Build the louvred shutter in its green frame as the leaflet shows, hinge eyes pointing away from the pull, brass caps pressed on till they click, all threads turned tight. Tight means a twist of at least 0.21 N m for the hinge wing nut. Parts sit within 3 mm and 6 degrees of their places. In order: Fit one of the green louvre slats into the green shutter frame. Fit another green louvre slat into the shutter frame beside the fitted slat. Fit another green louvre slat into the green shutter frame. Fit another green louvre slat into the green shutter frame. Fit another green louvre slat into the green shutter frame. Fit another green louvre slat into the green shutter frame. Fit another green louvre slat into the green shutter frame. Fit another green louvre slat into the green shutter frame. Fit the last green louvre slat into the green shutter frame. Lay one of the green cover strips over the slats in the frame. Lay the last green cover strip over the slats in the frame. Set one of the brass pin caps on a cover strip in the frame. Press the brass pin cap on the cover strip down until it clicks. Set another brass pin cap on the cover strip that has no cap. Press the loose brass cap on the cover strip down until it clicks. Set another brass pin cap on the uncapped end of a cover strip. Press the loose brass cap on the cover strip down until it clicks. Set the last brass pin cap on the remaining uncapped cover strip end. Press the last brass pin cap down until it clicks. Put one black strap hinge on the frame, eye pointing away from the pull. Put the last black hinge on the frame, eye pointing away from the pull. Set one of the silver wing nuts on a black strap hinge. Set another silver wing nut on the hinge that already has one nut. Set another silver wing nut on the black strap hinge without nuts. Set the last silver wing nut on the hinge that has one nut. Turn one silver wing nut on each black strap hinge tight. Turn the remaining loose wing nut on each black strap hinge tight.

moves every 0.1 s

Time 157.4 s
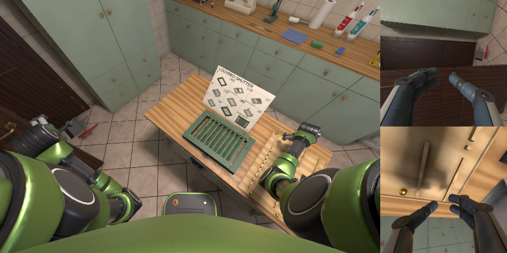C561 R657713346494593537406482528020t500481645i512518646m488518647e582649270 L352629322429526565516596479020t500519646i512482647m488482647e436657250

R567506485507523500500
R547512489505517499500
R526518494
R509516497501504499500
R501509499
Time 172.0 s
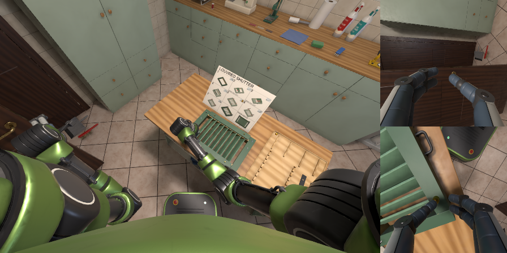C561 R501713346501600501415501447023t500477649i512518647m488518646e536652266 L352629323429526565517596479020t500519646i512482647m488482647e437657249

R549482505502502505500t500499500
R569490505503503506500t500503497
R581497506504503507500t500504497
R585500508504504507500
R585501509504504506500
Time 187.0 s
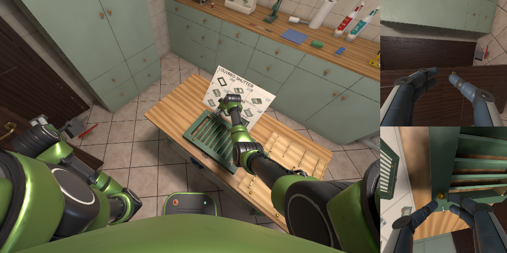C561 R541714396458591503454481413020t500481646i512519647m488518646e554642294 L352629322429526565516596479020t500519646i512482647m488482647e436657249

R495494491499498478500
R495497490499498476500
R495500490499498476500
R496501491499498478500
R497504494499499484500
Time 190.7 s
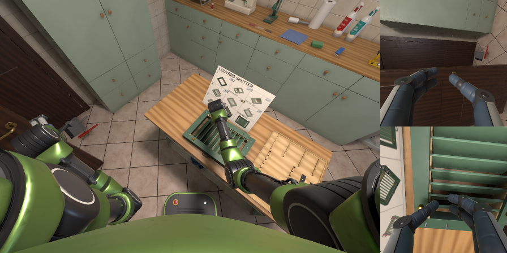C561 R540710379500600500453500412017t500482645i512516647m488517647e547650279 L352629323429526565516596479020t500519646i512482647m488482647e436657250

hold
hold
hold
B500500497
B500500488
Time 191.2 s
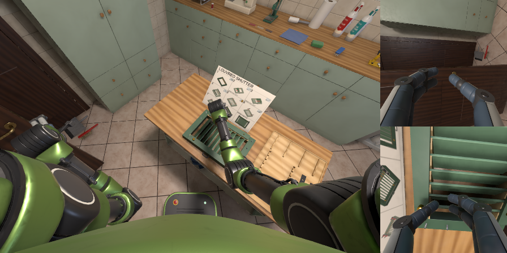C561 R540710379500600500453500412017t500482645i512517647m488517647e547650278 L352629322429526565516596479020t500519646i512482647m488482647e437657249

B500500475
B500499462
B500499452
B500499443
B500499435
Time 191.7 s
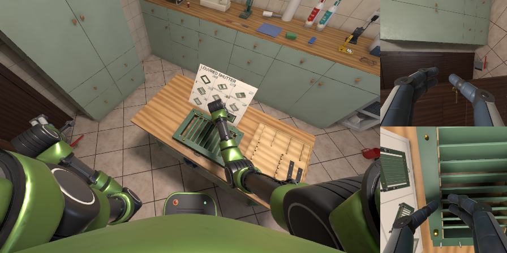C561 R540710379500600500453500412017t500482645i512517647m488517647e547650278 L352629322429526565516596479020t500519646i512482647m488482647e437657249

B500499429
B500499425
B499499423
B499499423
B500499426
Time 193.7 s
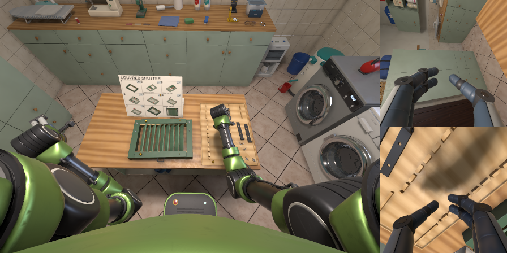C561 R547711366499600499430499429017t500482645i512517647m488517647e549654268 L352629322429526565516596479020t500519646i512482647m488482647e436657249

R536502435499542501500
R538503433498543500500
R538503432498544500500
R538503432498544501500
R537502432499543501500
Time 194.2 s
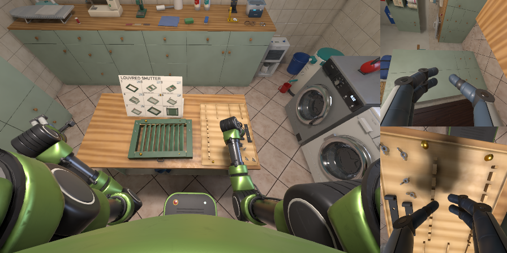C561 R563712338497600499401497485017t500482645i512517647m488517647e553657249 L352629323429526565516596479020t500519646i512482647m488482647e436657250

R536503434499542501500
R531508442499537501500
R525515453498530501500
R516520471499519500500
R508520485499509500500
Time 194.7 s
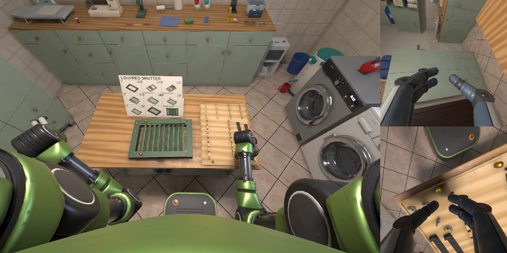C561 R576716315495600500407495536017t500482645i512517647m488517647e553657236 L352629323429526565516596479020t500519646i512482647m488482647e436657250

R503514495
hold
hold
hold
hold
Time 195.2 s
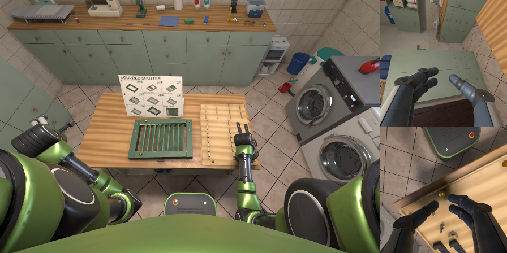C561 R576720314495600500408496538017t500482645i512517647m488517647e553657235 L352629323429526565516596479020t500519646i512482647m488482647e436657250

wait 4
Rt500499500i500502500m500501500
hold
R500501499i500501500
R501506499m500501500
R501511498500501500500
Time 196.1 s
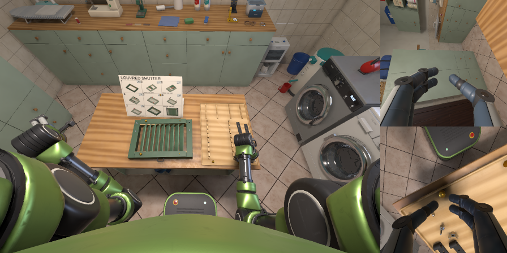C561 R576721314495600500408496538019t500481645i512518647m488518647e553657235 L352629323429526565516596479020t500519646i512482647m488482647e436657250

R501516498
R501518498
R500517498
R500515498
R500510499
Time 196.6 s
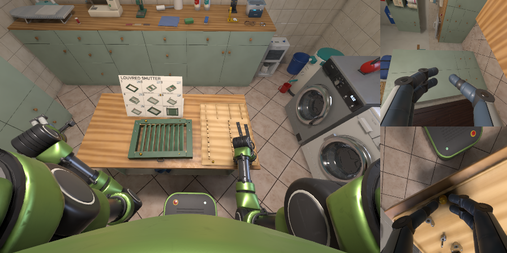C561 R576728313495600500408496539019t500481645i512518647m488518647e553657236 L352629323429526565516596479020t500519646i512482647m488482647e436657250

hold
hold
Rt500503501i500496500m500496500
Rt500504501i500495500m500495500
Ri500495500m500495500
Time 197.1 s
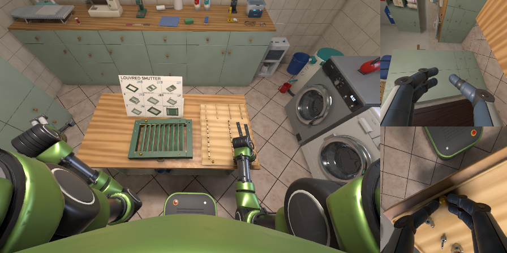C561 R577729314496600500408496539015t500483646i512515647m488515647e553657236 L352629323429526565516596479020t500519646i512482647m488482647e436657250

Rt500505500i500495500m500495500
Rt500506500i500495500m500495500
Rt500501500i500499500m500495500
Rm500494499
Rt500500499m500494500
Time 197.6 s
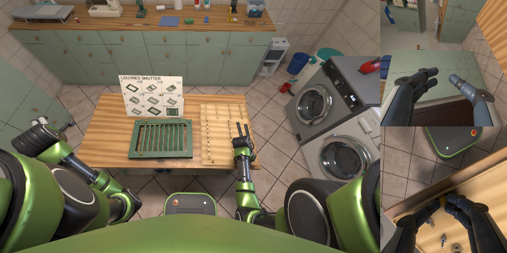C561 R577729314496600500408496539008t500485646i512514647m488507646e553657236 L352629323429526565516596479020t500519646i512482647m488482647e436657250

Rt500505498i500495498m500499499
Rt500509497i500492497m500498498
Rt500512496i500490497m500496497
Ri500490496
R500499499i500489496
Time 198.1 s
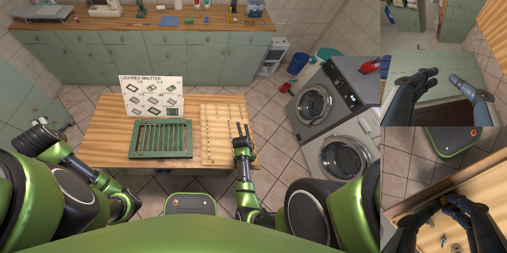C561 R576729314496600500408496539002t500489645i512514647m488503644e553657236 L352629323429526565516596479020t500519646i512482647m488482647e436657250

R500491499t500508497
R500480499
R500463499
R496452499500499500500
R476456502500492500500
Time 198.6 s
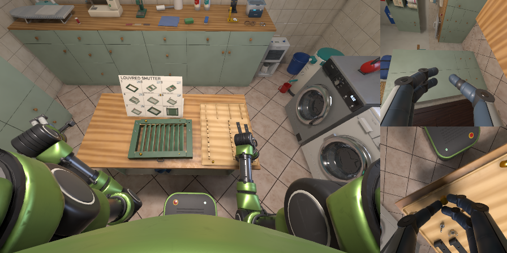C561 R575716314496600500407496538002t500489645i512514648m488502644e553657235 L352629323429526565516596479020t500519646i512482647m488482647e436657250

R452469505500484500500
R432484507500478500500
R423493508500476500500
R419498509499474501500i500487495
R418500509499474501500
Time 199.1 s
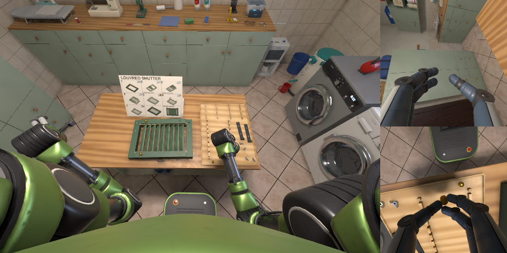C561 R546710317497600498400497505002t500489645i512514648m488502644e556657236 L352629323429526565516596479020t500519646i512482647m488482647e436657250

R418501509500474501500
R418501509500474501500
R418500509500474502500
R418500509500473502500
R418500509500473501500
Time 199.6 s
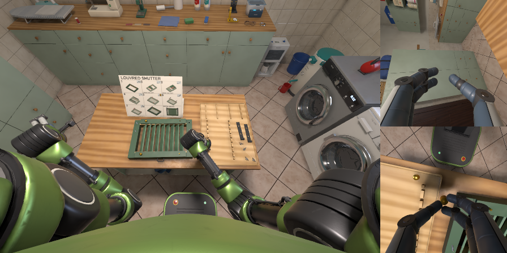C561 R510710321497600497406497467002t500489645i512514648m488502644e550657248 L352629323429526565516596479020t500519646i512482647m488482647e436657250

R419500509500474501500
R424499509500476501500
R434500508500479501500
R453504505500485501500
R472508502500491501500
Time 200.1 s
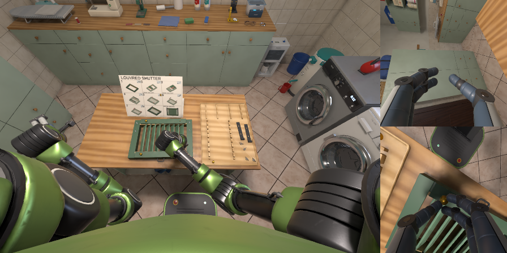C561 R483711324499600496420497440002t500489645i512514648m488502644e535654259 L352629323429526565517596479020t500519646i512482647m488482647e437657250

R488507500
hold
R500501499500499501500
hold
hold
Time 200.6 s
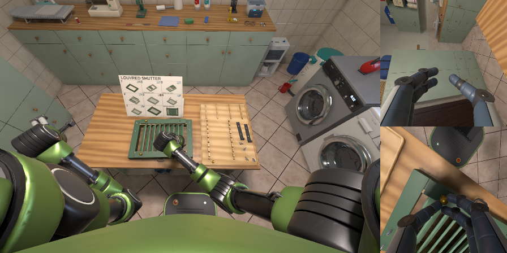C561 R480713325498600496422496437002t500489645i512514648m488502644e533653260 L352629323429526565516596479020t500519646i512482647m488482647e437657250

hold
Rt500506498i500486494
hold
hold
hold
hold
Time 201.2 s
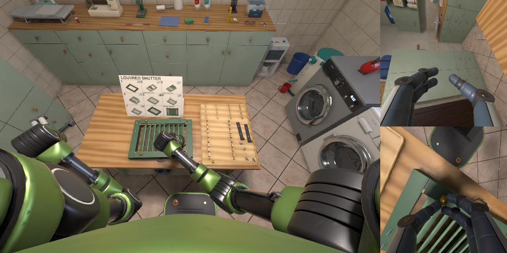C561 R480713325498600496422496437002t500488645i512513647m488502644e533653260 L352629323429526565516596479020t500519646i512482647m488482647e437657250

R502499500
hold
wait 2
R501500499
R502501499
R502503500
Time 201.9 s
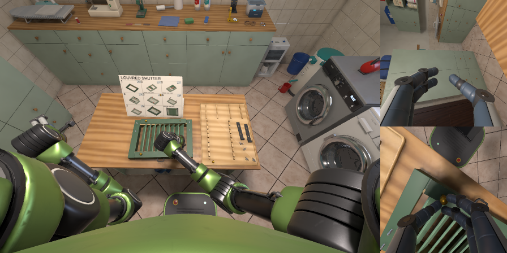C561 R480713325498600496422496437002t500488645i512513647m488502644e533653260 L352629323429526565516596479020t500519646i512482647m488482647e437657250

R502505500
R501506500
R501506499
R501506499
R501506499
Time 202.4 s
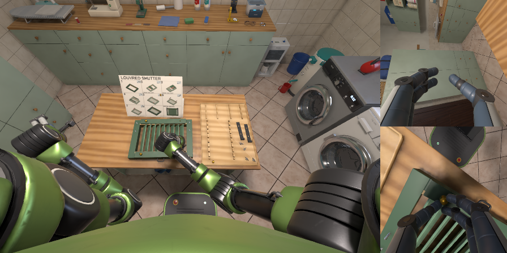C561 R480716325498600496422496437002t500488645i512513647m488502644e533653260 L352629323429526565516596479020t500519646i512482647m488482647e437657250

R501506499
R501505499
hold
hold
hold
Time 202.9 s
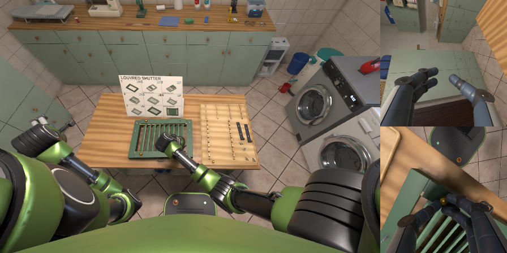C561 R480718325498600496422496437002t500488645i512513647m488502644e533653260 L352629323429526565516596479020t500519646i512482647m488482647e437657250

Rt500505498i500491497
Rt500501499i500497499
Rt500499500i500501500m500501500
Rt500498500i500502500m500503500
Rt500497500i500503500m500504500
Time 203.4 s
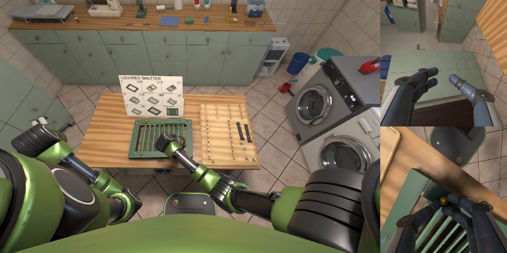C561 R480718325498600496422496437006t500486646i512516647m488503644e533653260 L352629323429526565516596479020t500519646i512482647m488482647e437657250

R501500499t500495500i500504500m500506501
Rt500495500i500505499m500511502
Ri500502499m500511502
Ri500500499m500509502
hold
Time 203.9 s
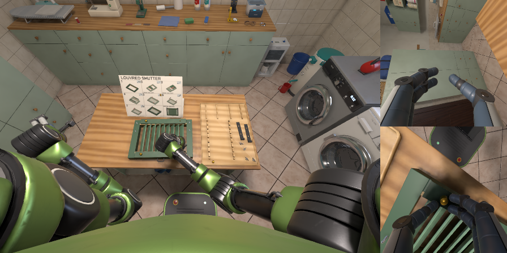C561 R480718325498600496422496437018t500481646i512519646m488515646e533653260 L352629323429526565516596479020t500519646i512482647m488482647e437657250

R501498499i500499500m500503501
R501491499
R500486497501500500500
R495485491503500499500
R491490485504500498500
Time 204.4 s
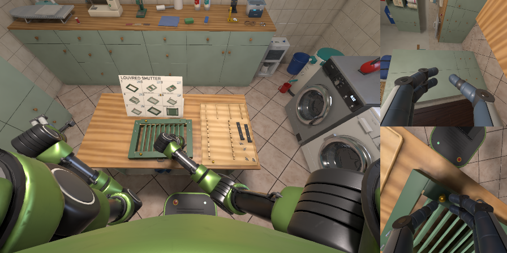C561 R480714324498600497422497437020t500481646i512518646m488517647e534654259 L352629323429526565516596479020t500519646i512482647m488482647e437657250

R492499485
R496505491502500499500
R499506496
hold
hold
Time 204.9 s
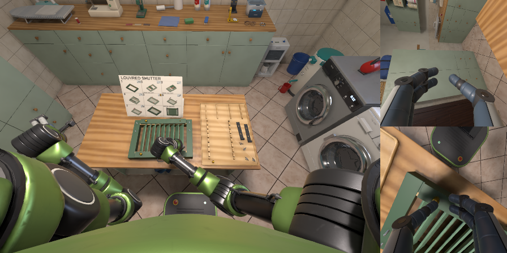C561 R478714321500600501422501437020t500481645i512518646m488517647e533654258 L352629323429526565516596479020t500519646i512482647m488482647e437657250

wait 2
R501504498
R500507498
R500510498
R500512498
R500515498t500500501
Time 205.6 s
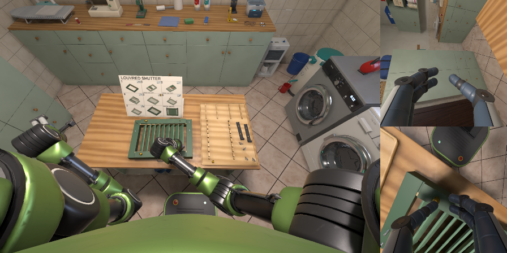C561 R477715322501600501422501437020t500481644i512518646m488517647e532654259 L352629323429526565516596479020t500519646i512482647m488482647e436657250

R500516498t500500502
R499516498
R499517498
Rt500499503
hold
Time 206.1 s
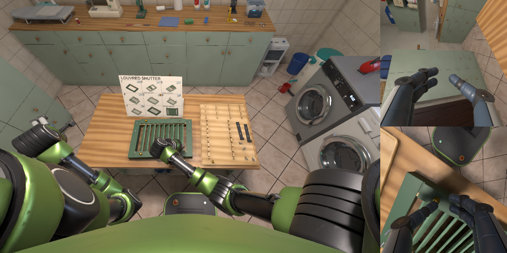C561 R477715322502600503422503438019t500481644i512518646m488517647e531654260 L352629323429526565516597480020t500519646i512482647m488482647e436657251

R499518498
Rt500499504
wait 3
R500517498
R500509498t500499503
R501500498497500503500
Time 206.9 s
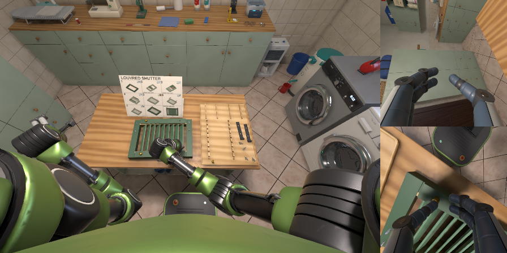C561 R477715322502600503422503438020t500480646i512518646m488517647e531654260 L352629323429526565516597480020t500519646i512482647m488482647e436657251

R508489498498504505500
R521480497500510506500
R544481494504521510500t500501499
R565490490508532512500t500501498
R580499488511540513500t500501498
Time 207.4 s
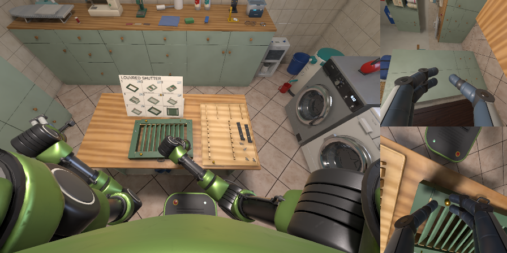C561 R487709319494600504413497451020t500480648i512518646m488517647e544656251 L352629322429526565517596479020t500519646i512482647m488482647e437657249

R584502488514543513500t500500498
R584504488515543511500t500500499
R582505488516543508500
R574508489516539505500
R563512490514534503500
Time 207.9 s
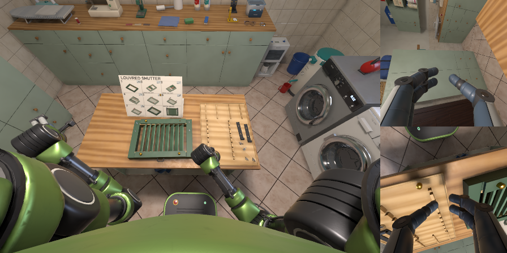C561 R525711316490593535403483515020t500481646i512518646m488517647e563656229 L352629323429526565516596479020t500519646i512482647m488482647e436657250

R541518493510522502500
R521521496505512501500
R507516499
R502508500
hold
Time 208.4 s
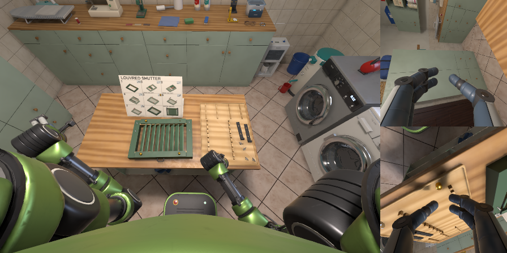C561 R535718315496590544408479533020t500481646i512518646m488517647e566654223 L352629323429526565516596479020t500519646i512482647m488482647e436657250

hold
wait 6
R500500499
hold
hold
R500507499
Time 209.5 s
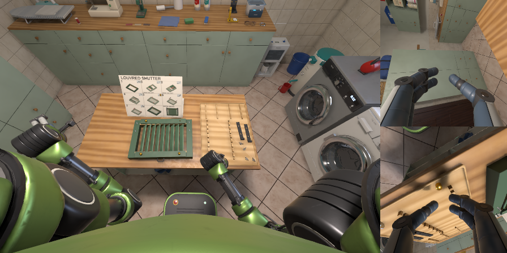C561 R535718315496590544408480533020t500481646i512518646m488517647e566655223 L352629323429526565516596479020t500519646i512482647m488482647e436657250

R499514499
R499521498
R500523498500499499500
R500522498
R501518499
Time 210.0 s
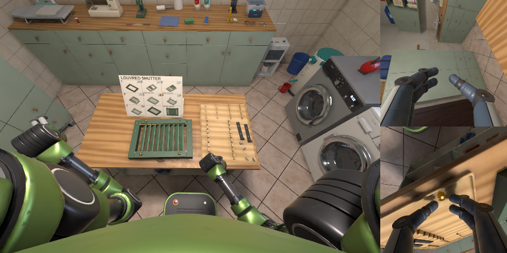C561 R535726314496590544407480532020t500481646i512518646m488517647e566655224 L352629323429526565516596479020t500519646i512482647m488482647e436657250

R501511499
hold
R500503500500500501500
Rt500503501i500496500m500496500
Ri500495500m500495500
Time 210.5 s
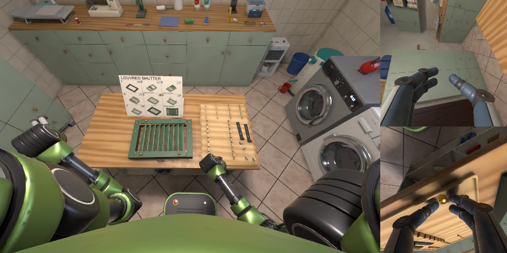C561 R535728315497590544407481532016t500483645i512517647m488516647e565655225 L352629323429526565516596479020t500519646i512482647m488482647e436657250

Rt500503501m500495500
Rt500504500i500495500m500495500
Rt500504500i500495500m500495500
Rt500499500i500500499m500495500
Ri500500499m500495500
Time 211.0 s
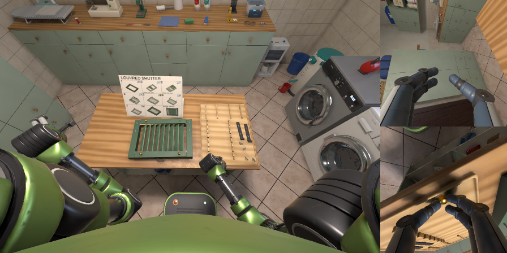C561 R535728315496590544407480532008t500486645i512514647m488509647e565655225 L352629323429526565516596479020t500519646i512482647m488482647e436657250

Rm500495500
Rt500503499i500496499m500498499
Rt500507498i500493498m500497497
R500500499t500510497i500491498m500496497
R500491499t500508497
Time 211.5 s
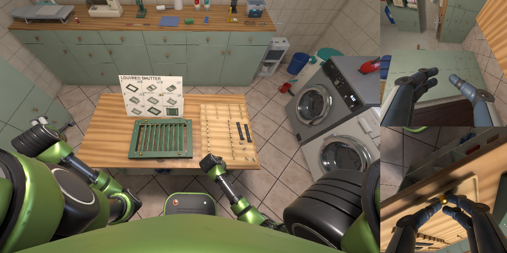C561 R535728315496590544407480532003t500489644i512514647m488503644e565655224 L352629323429526565516596479020t500519646i512482647m488482647e436657250

R500479499i500490497
R499460501t500504499i500490496
R496449505500497500500t500501500i500492497m500502501
R482456523500486500500t500500501m500503502
R467473544500474500500t500502499m500502501
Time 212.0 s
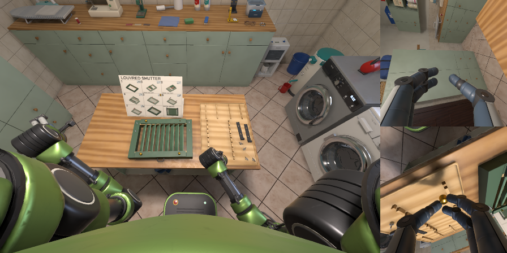C561 R533713317494590544406480528003t500488645i512514647m488503645e565655225 L352629323429526565516596479020t500519646i512482647m488482647e436657250

R455489560500466500500t500504498
R450496567501462500500t500506497m500499499
R449499568501461500500t500506498i500492497m500498499
R449499569501461500500t500507498i500491497m500498499
R449499568501461500500m500498499
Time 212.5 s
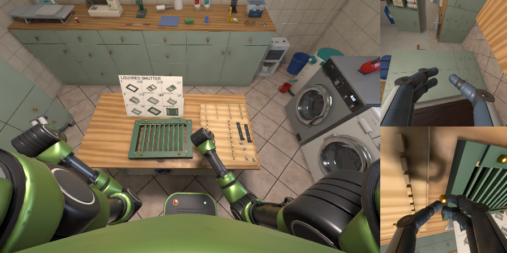C561 R509711348470590532407480469002t500489645i512514647m488503644e552657246 L352629323429526565516596479020t500519646i512482647m488482647e436657250

R449499568501461500500t500507497i500490496
R448499568501461501500i500489496
R448499568500461501500m500499500
R452498564501464501500
R457499557501468501500
